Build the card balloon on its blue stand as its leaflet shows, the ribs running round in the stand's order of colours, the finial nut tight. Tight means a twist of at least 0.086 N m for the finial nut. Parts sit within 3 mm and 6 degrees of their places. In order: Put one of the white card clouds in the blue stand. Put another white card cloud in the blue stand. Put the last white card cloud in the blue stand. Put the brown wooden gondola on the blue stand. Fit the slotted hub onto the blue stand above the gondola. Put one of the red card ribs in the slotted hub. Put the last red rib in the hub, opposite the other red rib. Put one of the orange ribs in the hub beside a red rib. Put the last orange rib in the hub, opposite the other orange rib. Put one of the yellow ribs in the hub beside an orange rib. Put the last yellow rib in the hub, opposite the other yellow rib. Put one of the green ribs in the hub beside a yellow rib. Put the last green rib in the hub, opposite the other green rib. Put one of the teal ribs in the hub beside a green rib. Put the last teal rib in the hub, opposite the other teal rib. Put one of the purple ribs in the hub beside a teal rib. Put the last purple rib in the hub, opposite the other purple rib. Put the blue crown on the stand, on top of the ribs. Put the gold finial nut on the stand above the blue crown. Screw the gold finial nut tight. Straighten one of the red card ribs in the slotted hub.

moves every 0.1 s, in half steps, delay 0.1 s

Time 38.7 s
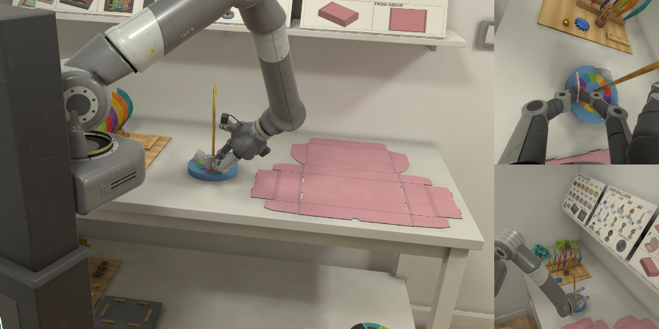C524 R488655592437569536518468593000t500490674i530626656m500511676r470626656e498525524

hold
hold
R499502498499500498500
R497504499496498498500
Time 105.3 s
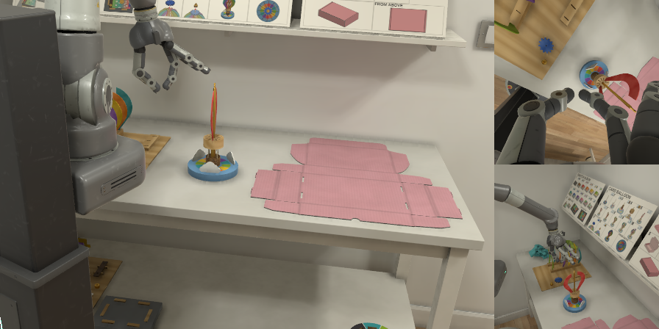C524 R444603606517598507586482547007t500484676i530622659m500514678r470625656e425484515

R397524562500452507500
R397526565500452507500
R397528565499454506500
R396528563499454506500
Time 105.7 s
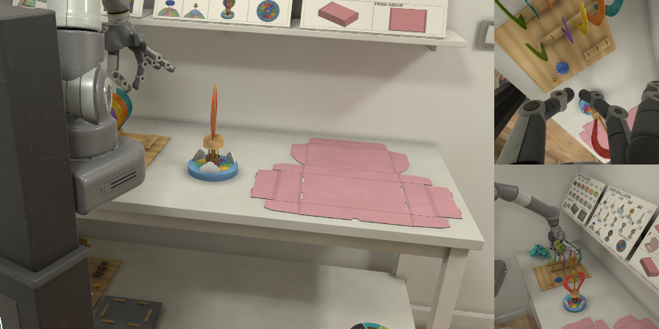C524 R421608620510599511564485575007t500483676i530622659m500514678r470625656e422488527

R399530561500454507500
R406532557499456506500
R416536551499458506500
R434544537499466506500
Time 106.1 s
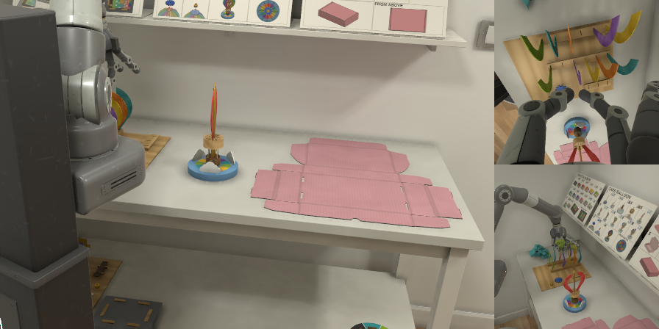C524 R398615633503599511535489593007t500483676i530622659m500514678r470625657e418495541

R454548522498474504500
R471546511499482503500
R481538507499488503500
R490526504
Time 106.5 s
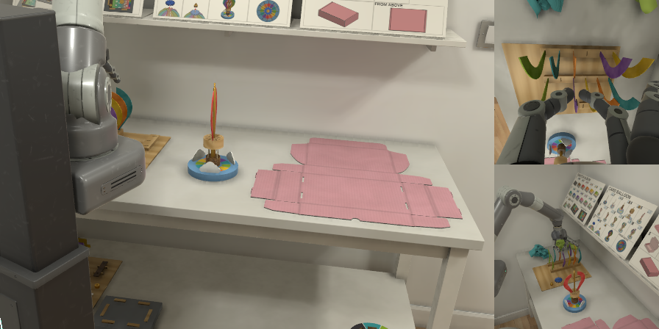C524 R388625637499600509517491598007t500483676i530622659m500514678r470625657e416503551

R494518502501498502500
hold
hold
hold
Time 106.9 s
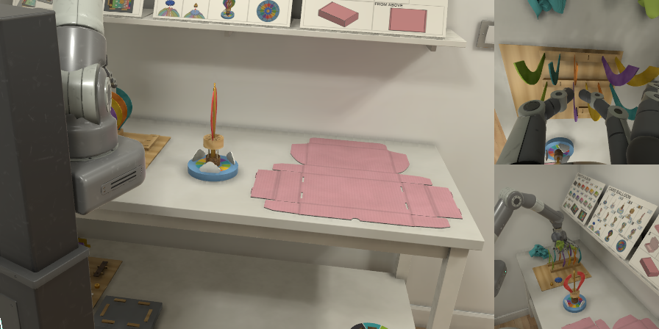C524 R387629638498600509515491599007t500483676i530622659m500514678r470625657e415505554

hold
R493514497504502500500t500498500m500502500
R487526494507502500500
R485526495
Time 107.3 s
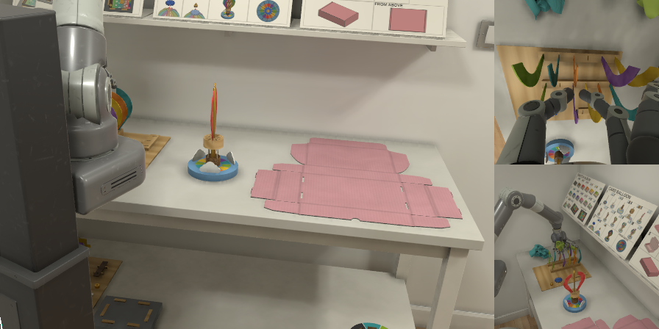C524 R386631637498599511516489598009t500483676i530622659m500515678r470625657e415505554

R488520500
R493516500
R496510500
R497506499
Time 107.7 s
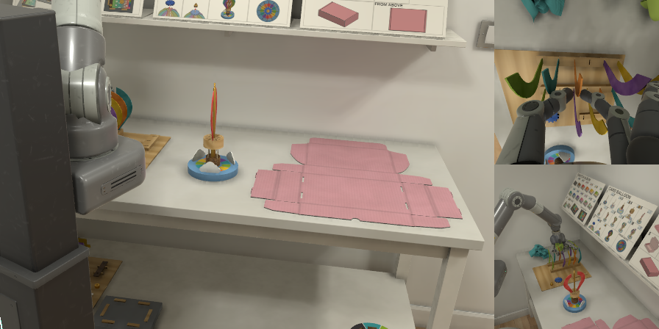C524 R384635637498599512516488598011t500482676i530622659m500516678r470625657e413506555

R497504499
hold
hold
Ri500505495m500488496r500501499
Rt500517494m500486494
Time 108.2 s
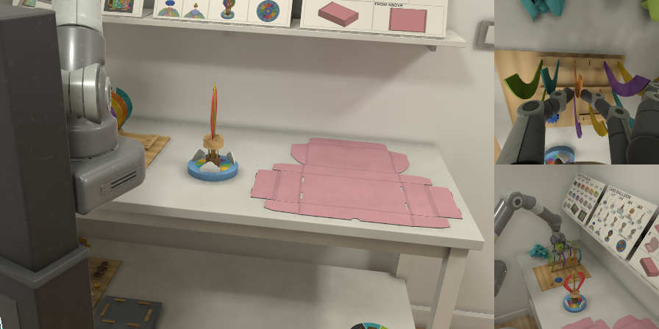C524 R384635637498599512516489598010t500482676i530622659m500516678r470625657e413507556

Rt500519494
Ri500505495m500488494
Rm500487494
Rm500487494
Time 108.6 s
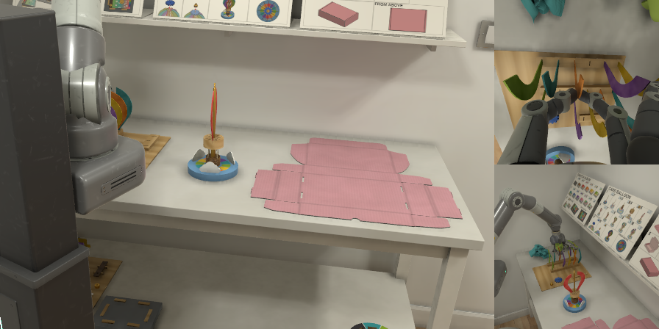C524 R383635637498599512516488598000t500491674i530623658m500511676r470626656e413507556

Ri500505495
hold
hold
R502484499i500503497
R502468499
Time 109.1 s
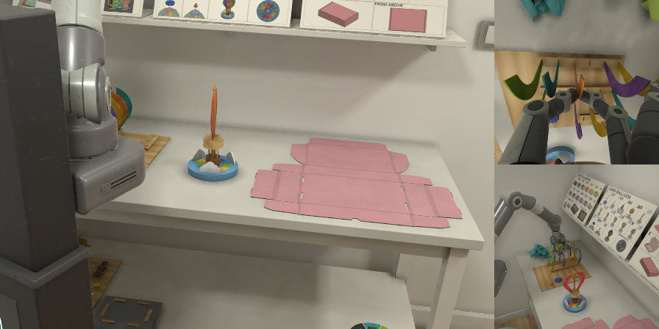C524 R383635637498599512516488598000t500491674i530626656m500511676r470626656e413507556

R502458499
R504456500501502502500
R514448503504508507500
R527438505509514514500
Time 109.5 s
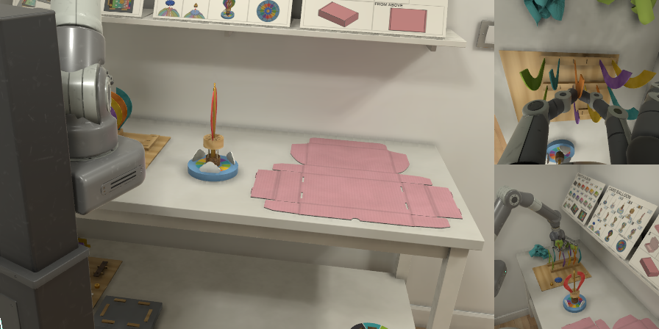C524 R384626637497599513518488598000t500491674i530626656m500511676r470626656e414503552

R545428507514524522500
R560420509519532526500
R577416501522536527500
R589420491523540526500
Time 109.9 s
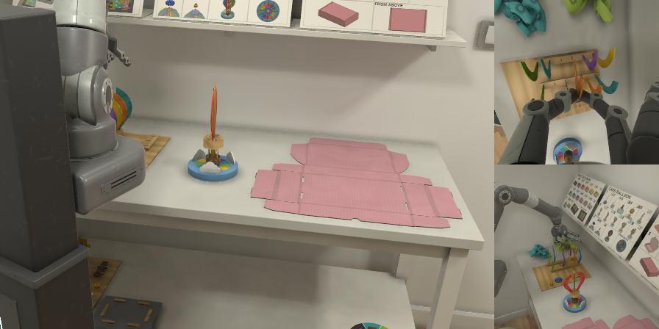C524 R395609639485595527539481590000t500491674i530626656m500511676r470626656e423494540

R603436480520540520500
R608454470516538514500
R610466464511536507500
R612474460508534502500
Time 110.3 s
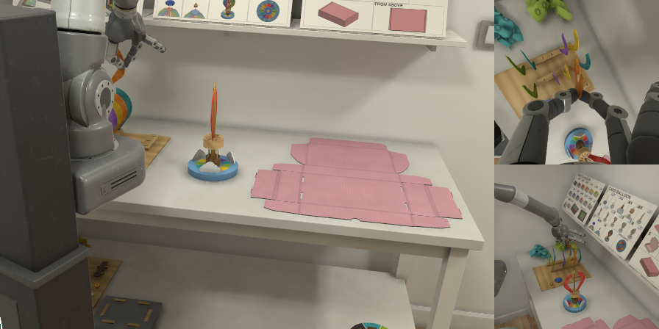C524 R418596635484588545567476571000t500491674i530626656m500511676r470626656e429486520

R615480461504532500500
R616484463503532498500
R617486464502532496500
R617486464501532494500
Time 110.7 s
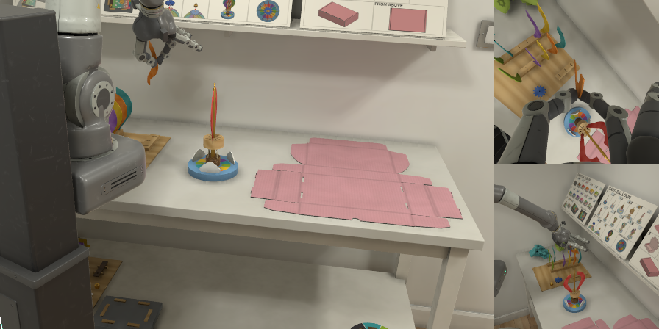C524 R443592626496585552582473551000t500491674i530626656m500511676r470626656e429483508

R616486463500532496500
R618486461500532496500
R615490461498530494500
R610494457497530495500
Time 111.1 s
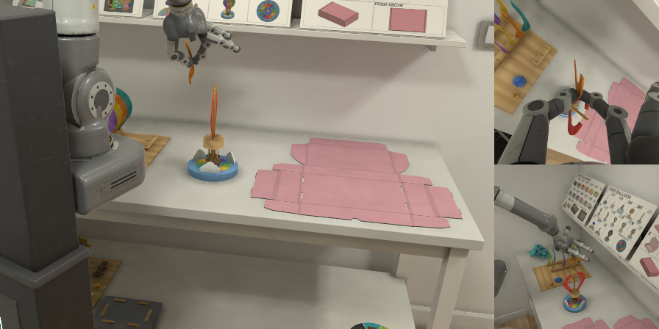C524 R470588618511585552591470529000t500491674i530626656m500511676r470626656e429482502

R595504452494528499500
R575516446492522503500
R550534437487516506500
R529548430485512510500
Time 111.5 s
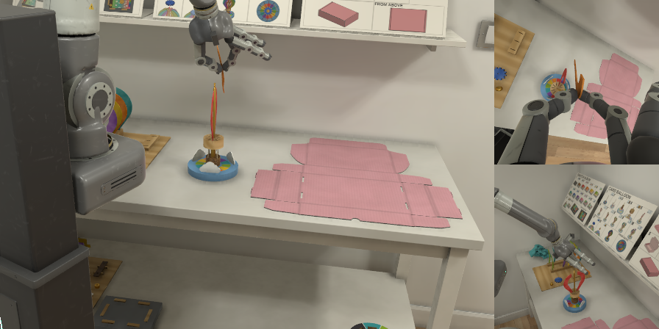C524 R489591606519587545595472513000t500491674i530626656m500511676r470626656e430482502

R509556428484508512500
R495560432484504515500
R490552447488502515500
R488542463491502513500
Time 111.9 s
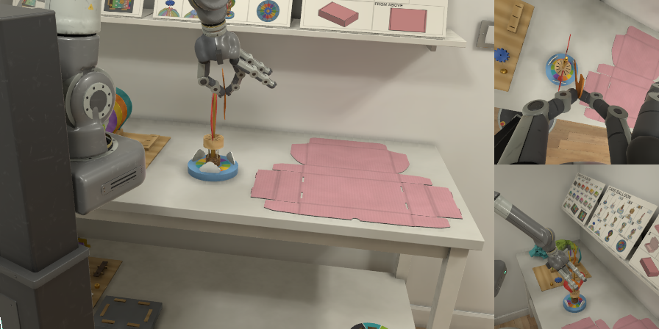C524 R490603591512593534598484511000t500491674i530626656m500511676r470626656e432482503

R491532475494502509500
R491526486494500506500
R495520496
R497514499498500501500
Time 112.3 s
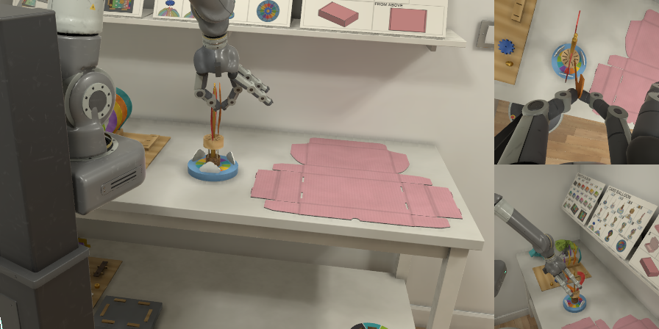C524 R488610586507595529599490511000t500491674i530626656m500511676r470626656e435483505

R498506501
hold
hold
hold
R499500503501498502500
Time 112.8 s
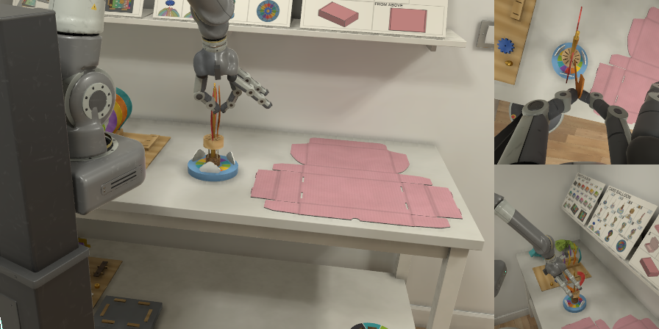C524 R488611586506595529599490511000t500491674i530626656m500511676r470626656e435483506

R500502504
R500506504501498502500
R501510502
R500510500
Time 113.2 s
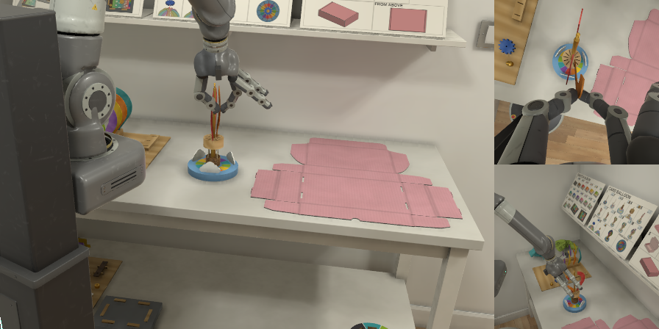C524 R488612587505595530599491512000t500491674i530626656m500511676r470626656e436483507

R499506498
R500502496
R501500494498500501500
R502500492
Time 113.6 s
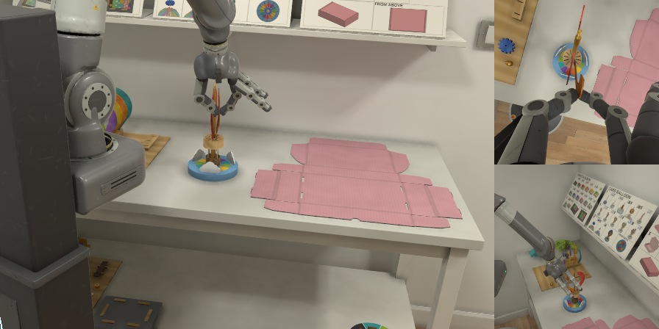C524 R488613587505595530599491512000t500491674i530626656m500511676r470626656e437483508

R503502493497500499500
R500500493
R501500494497498499500
R511498503492482498500
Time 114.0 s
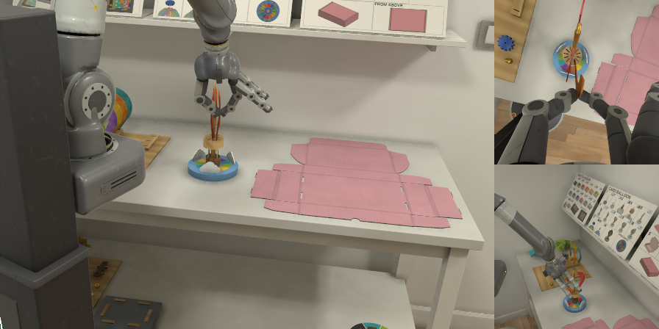C524 R488614585505596528599492512000t500491674i530626656m500511676r470626656e437483508

R520496513489466497500
R523494521486460497500
R518494522485464495500
R503492527477478491500
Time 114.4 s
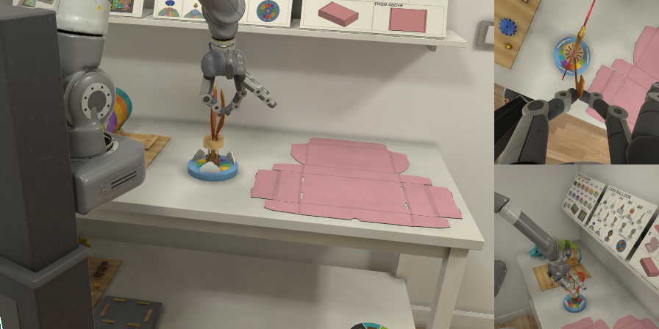C524 R492613587501598522594491533000t500491674i530626656m500511676r470626656e440485512

R489492531474492488500
R487494527478498488500
R490500518485500491500
R496500509
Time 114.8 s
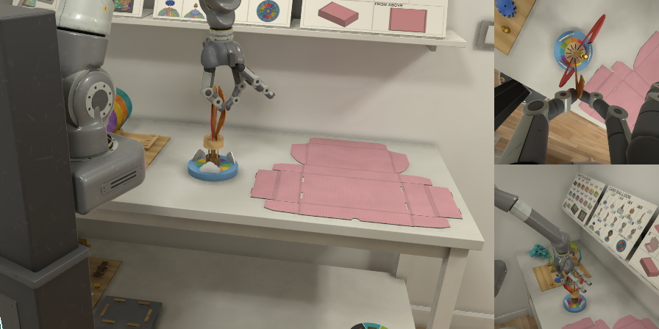C524 R491611593507600506589491544000t500491674i530626656m500511676r470626656e441487520

hold
hold
hold
R497502499502502499500
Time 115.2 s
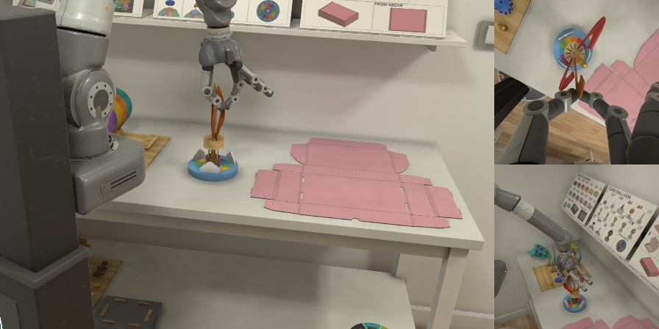C524 R490611594509600503589491545000t500491674i530626656m500511676r470626656e441488522

R496502498503502498500
R495502496506502498500
R496502498511502503500
R498506497519500507500
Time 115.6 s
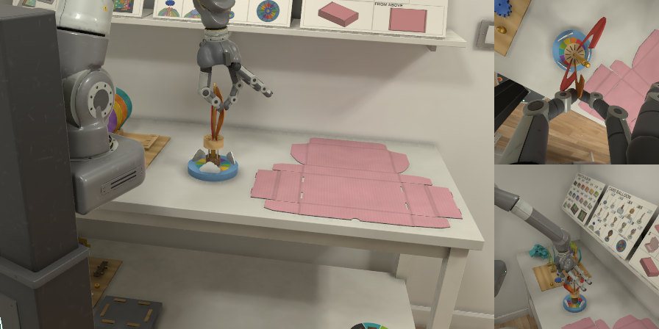C524 R489612594509599506590489543000t500491674i530626656m500511676r470626656e440487521

R501506494526498512500
R503508493531500516500
R504510495534500516500
R504510495530500514500
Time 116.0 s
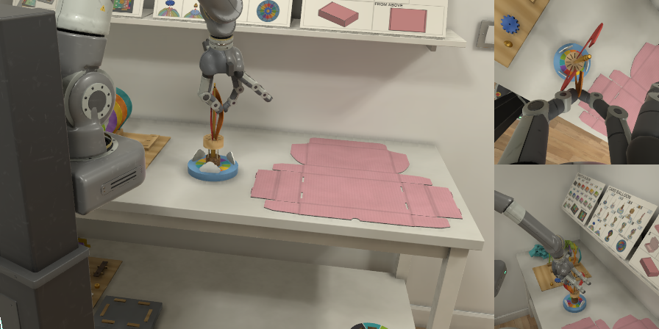C524 R489614593500597526591489541000t500492674i530626656m500511676r470626656e441486515

R502508496524500511500
R502506499
R501504502505498504500
hold
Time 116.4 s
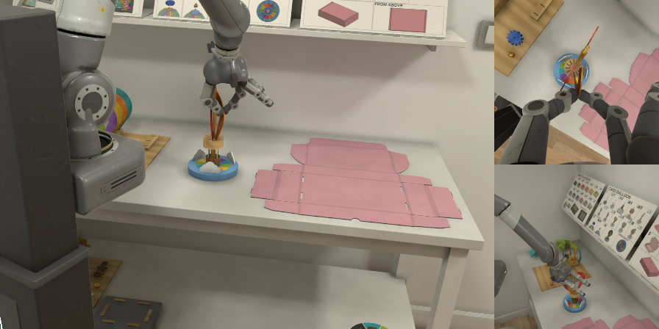C524 R490615593494592538591489540000t500492674i530626656m500511676r470626656e444485512

R500502500
hold
hold
Rt500507497i500501499m500490496
Rt500502499m500496499
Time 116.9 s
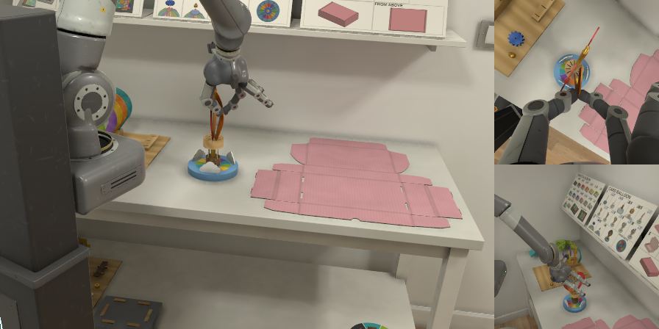C524 R490615593493592539591490540000t500492674i530626656m500512676r470626656e445486512

Rt500499500i500501500m500501500
R500500500
Rm500499500
Rt500501500i500499501
Ri500501500
R502498496m500498499
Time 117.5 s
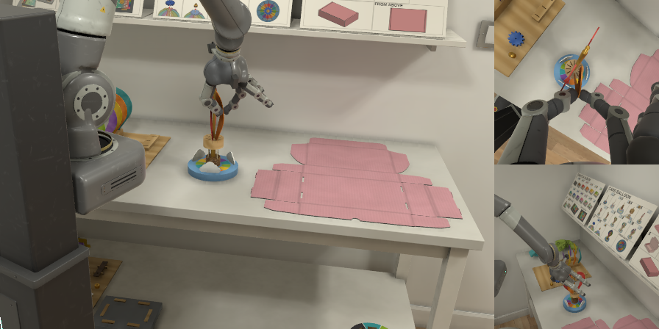C524 R490615593493592539591490540000t500490674i530626656m500513677r470626656e445486512

R508492483
R514484470t500502499
R508474467499498498500m500497499
R495466473498496497500m500497499
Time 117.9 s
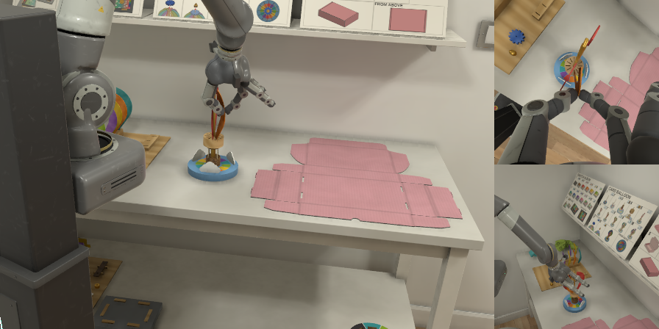C524 R491614590493592539591490540000t500490675i530625657m500513677r470626656e444485510

R471460488495492496500t500496500i500501499m500499500r500499501
R447458503492484495500t500495501m500500501
R426462521489478493500t500495501i500500499m500501501
R413472538486474492500t500496501m500501501
